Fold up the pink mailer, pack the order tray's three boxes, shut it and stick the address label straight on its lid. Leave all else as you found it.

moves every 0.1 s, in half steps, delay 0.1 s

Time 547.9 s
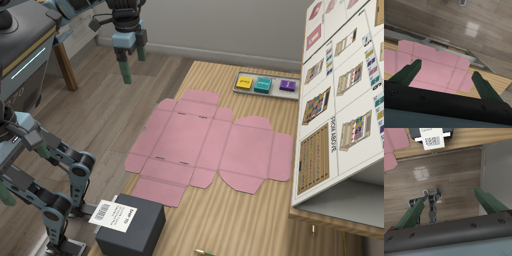C543 R412623345499600500479500402110e338569322 L454621441499600500520500598110e438580514

hold
R500494500 L500494500e506512499
R500480500e498478504 L500478500e513522494
R500462500e495460505 L498462500e513520490
R498450500500500498500e493450507 L498450500500500498500e510510485
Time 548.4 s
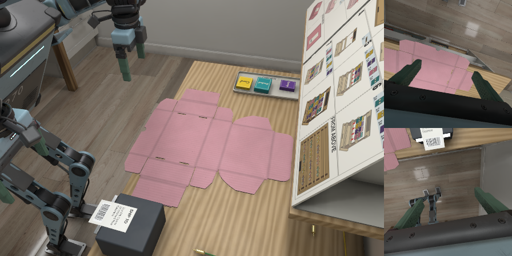C543 R412618345500600500479500402110e338565323 L454617441499600500520500598110e440583513

R498444500e493446509 L500444500e506500483
R500450500e497450508 L500450500500500500500e502494484
R500458500e499454506 L500458500e500490486
R502464500e500454504 L502464500e498492488
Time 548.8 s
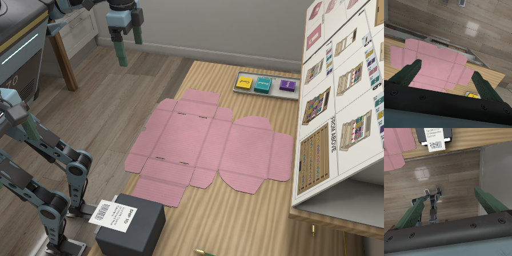C543 R411606345500600500479500402110e337554325 L454604441500600500520500598110e440582509

R502472500e501454504 L500472500e497488492
R502486500500500502500e504466502 L500488500500500502500e496490498
R500500500 L502502500
hold
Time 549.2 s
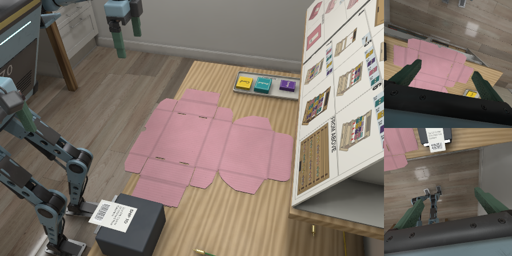C543 R412604345499600500479500402110e338547325 L454603441499600500520500598110e440580508

hold
hold
hold
B502503498
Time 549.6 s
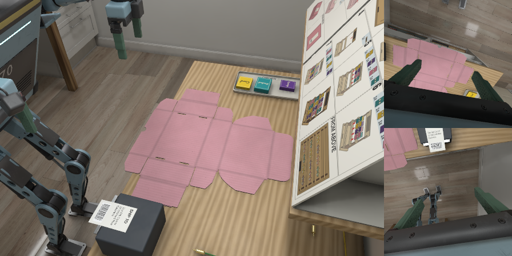C543 R411604345499600500479500402110e338547325 L454602441499600500520500598110e440581508

B506509494
L502500500 B512518488
B517525484
B519527482
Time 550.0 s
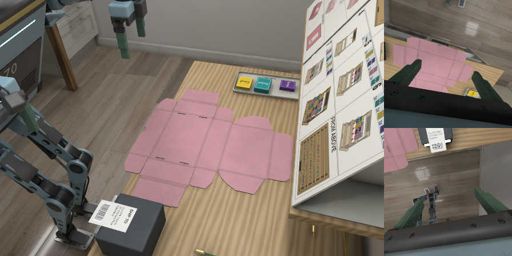C543 R413604348500600500476500403110e339547331 L459602442500600500523500597110e447580510

B518525484
B514520487
B508512492
hold
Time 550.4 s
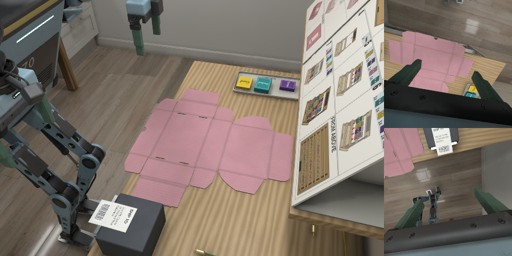C543 R418604353499600500472500404110e342547338 L467603445499600500527501596110e457581513

hold
hold
L500500500
hold
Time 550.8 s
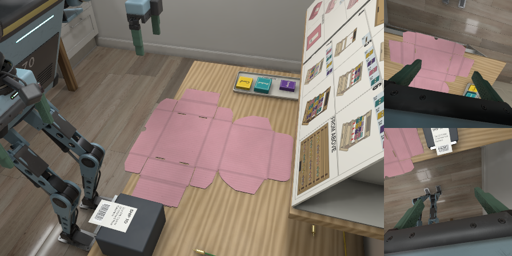C543 R417604352499600500472500404110e342547338 L466602444499600500527500596110e457581513

hold
hold
hold
hold
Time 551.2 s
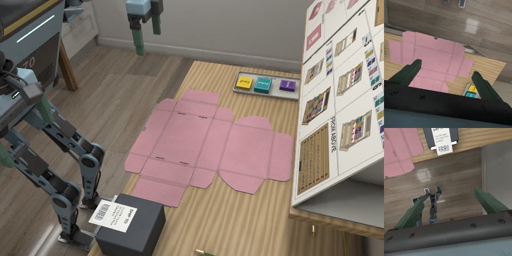C543 R417604352499600500472500404110e342547338 L466602444499600500527500596110e457581513

R498500498
R497500492500500498500
R494502483
R491504477498502498500e482508496
R487506472499502496500e476508495
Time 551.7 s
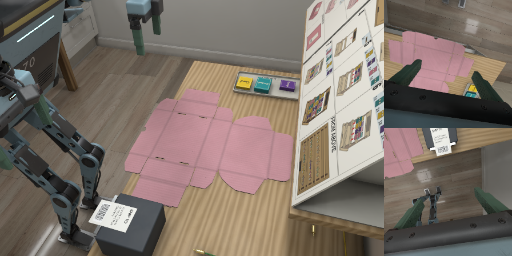C543 R416604350500600500472500404110e339549337 L466602445499600500527500596110e457581513

R486506470499502494500e471514492
R484508464499502494500e469520490
R483512462499500494500e467526488
R481514459499500492500e463530487
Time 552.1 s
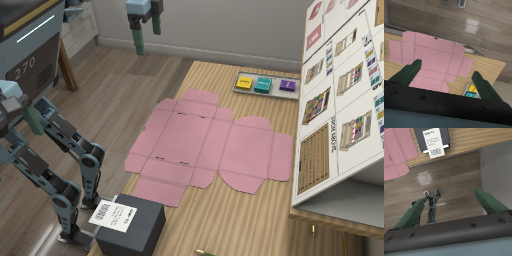C543 R413606343505600499471501404110e333553335 L466602445499600500527501596110e457581513

R479520459501498492500e464536485
R479526459501498492500e465540486
R483530462501496492500e467544486
R486536466501494492500e472550484
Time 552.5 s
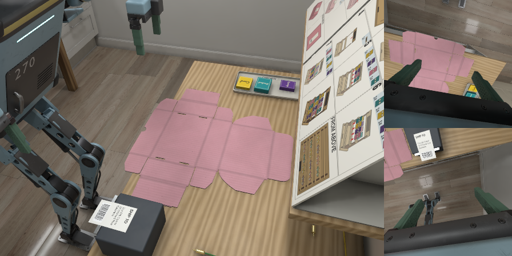C543 R409611334511599500473503404110e325562331 L466602445499600500527501596110e457581513

R490540470501492492500
R495546477499490492500
R500550486499488492500e490564485
R509550493501484492500e494566485
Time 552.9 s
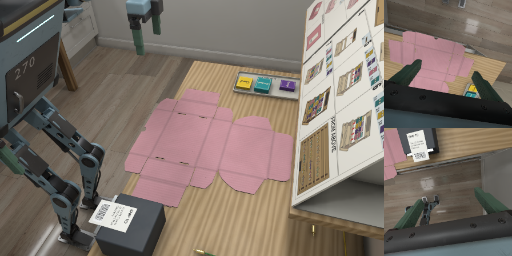C543 R407621328518598502481506402110e320575328 L466602445499600500527501596110e457581513

R518552500501480492500e508568485
R527552509499478492500e514568486
R536548519497474492500e522564487
R545544528495470491500
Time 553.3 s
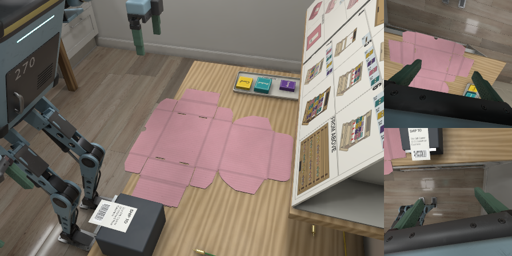C543 R413632330524597506498506400110e323589325 L466602444499600500527500596110e457581513

R552540535493468491500e539554491 Le502500500
R557534541491468489500e545544492
R561524548489466489500e553538494
R562522554487464490500e559534495
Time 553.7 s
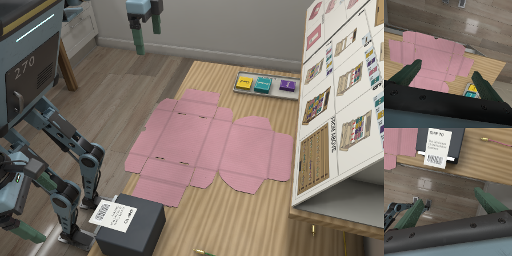C543 R423639337529596506520500402110e333600323 L466602444499600500527500596110e457581513

R564512556485462490500e561524497
R563506558483462490500e568518502
R563500558481462490500e568510504
R559496558479462489500e568498506
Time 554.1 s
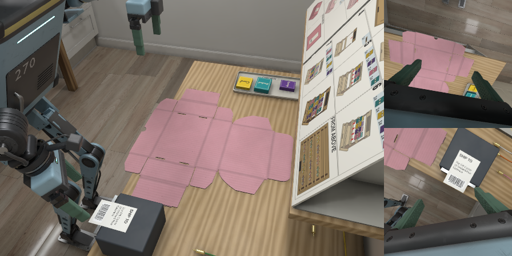C543 R437641350534594504546487412110e348604323 L466602444499600500527500596110e457581513

R555492557477464489500e566494508
R552484555475466489500e563488510
R546482552475468489500e559480511
R541482547475470491500e551476510
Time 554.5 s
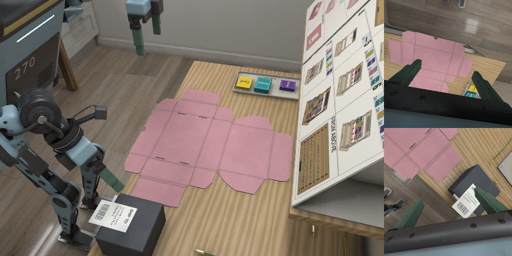C543 R449639362541591497566468432110e362601325 L466602445499600500527500596110e457581513

R537482543477472491500e547474512
R534482538477474491500e543474513
R528482534479476493500e537474513
R524482531479478493500e533474512
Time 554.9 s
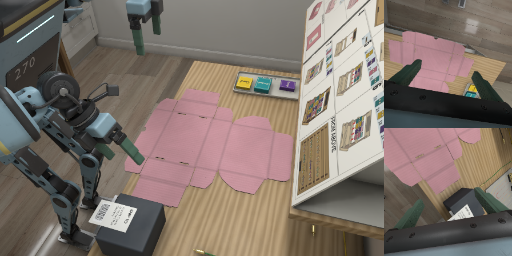C543 R457634372549587490576452456110e371595328 L466602445499600500527500596110e457581513

R521484527481482494500e529476512
R516486520485484494500e523482511
R512488516486488496500e517482508
R511490511490492497500e515486508
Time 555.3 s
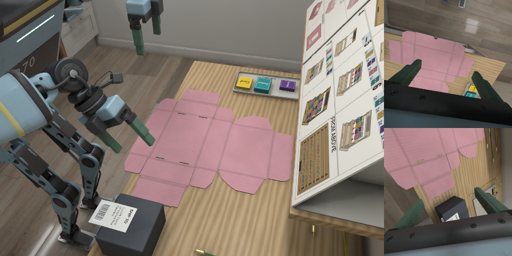C543 R461632376553583486578445471110e376591330 L466602445499600500527500596110e457581513

R509490509492494497500e509486505
R503498504496496500500
hold
hold
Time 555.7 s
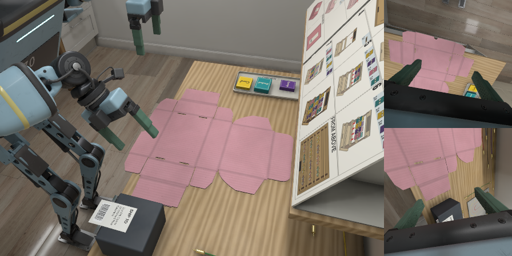C543 R462630377555582484579443477110e378589331 L466602445499600500527500596110e457581513

hold
R512518499500500500482 L528534520505528489482e503488525
R527536497500500500463 L556570537513556477463e504480551
R534546498 L569584547515568474500e505482561
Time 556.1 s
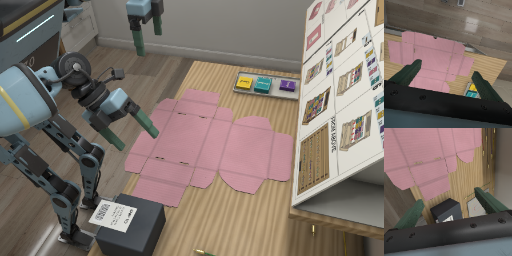C543 R465634377555582484579443477110e379591332 L472610448508600504545493589096e457579518

R532546498500500500460e521520511 L567582545515568474460e505504557
R526546499500500500460 L565580544513568473473e507528555
R524542501500500498460 L563578542513568473469e505534559
R518558504500500502460 L562590540515566474500e503540557
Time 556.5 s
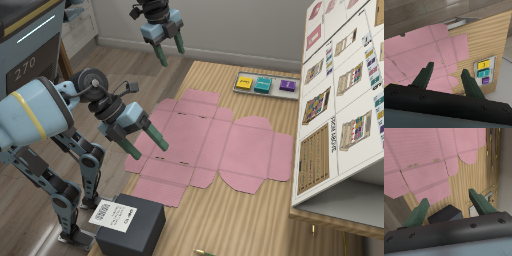C543 R471645377555582484579443477064e384596334 L486628458529596505579473554041e459583531

R522546503498500498460 L561580528514568471477
R518554502500500500468 L549596508515568474500
R518552502500500500464 L540602489515568474477
R520550502 L533604476514568471500
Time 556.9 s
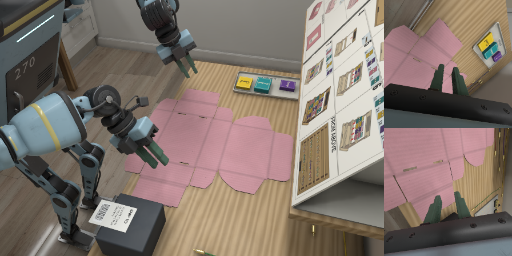C543 R475654378555582484579443477014e387601336 L496645461546589497588455513012e459592538

R518550502 L529600475513562473500e500544504
R512544501 L518576484508538485500
R504540500 L505550493503514494500
R498536500 L500536496
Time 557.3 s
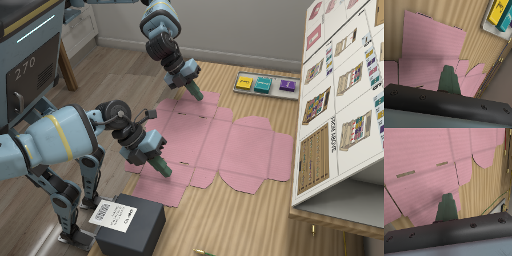C543 R478665378555582484579443477000e389606338 L501665457555582485579443477000e458600539

R498534498 L500534500
R500524500e502504502 L500520500
L500518500
hold
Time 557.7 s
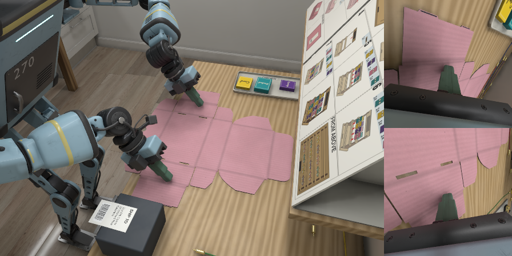C543 R478667378557581483578441477000e389606338 L501668457557581484578441478000e458602538

hold
R506516519 L505512521
R511510540 L511508542
R511508558 L513508558
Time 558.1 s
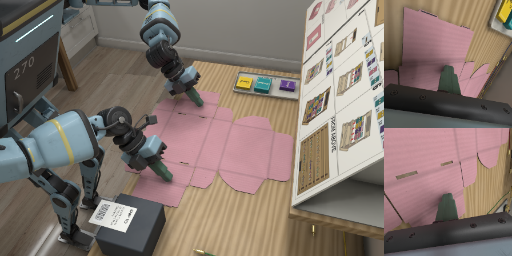C543 R478667380556581483578441477000e392606340 L501667459556581484578441478000e458602542

R503510561 L507510559
R483510552 L488510551e491492541
R467510540 L469510540
R471510523 L473510525
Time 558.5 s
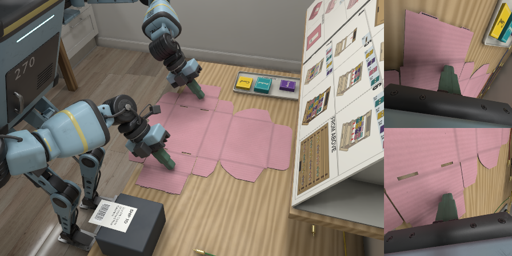C543 R478667390556581483578441477000e395608343 L501667469556581484578441478000e456601551

hold
hold
hold
R480476500496500487512 L486476514496500485512
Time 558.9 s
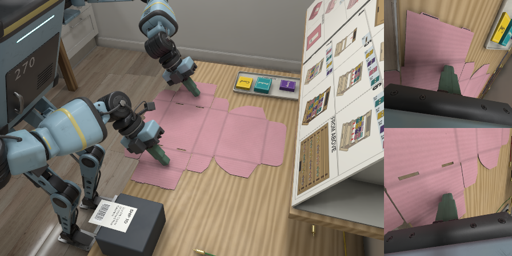C543 R475667392556581483578441477000e395608343 L498667471556581484578442478000e455601552

R460450497492500471518e465488472 L471448527492500469518
R434448494489500460500e450496464 L451446540489498460500
R414470491487500458517 L435468550487498460513
R409486489487500460500 L431486556487500460500
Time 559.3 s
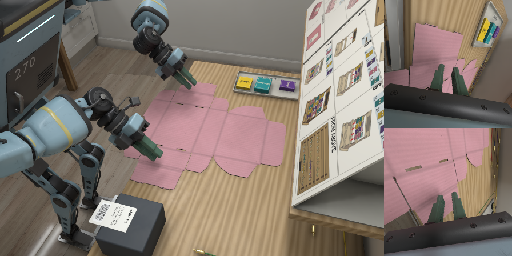C543 R465659391572566479563425482024e385609336 L490659478573566480563424482025e450603564

R417484490489500462500 L437486551489500462500
R448492496493500477500 L460492531493498477500
R482498500
R500502500 L502500502500500498500
